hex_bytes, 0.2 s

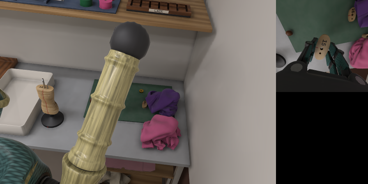R -46 899 966, 1 100 2, 85 0 -53, 37. Base. Camera 1058, 5 67 74, 100 -8 0

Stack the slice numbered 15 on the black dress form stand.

5CD6E36E38027E33B1BF6800800800
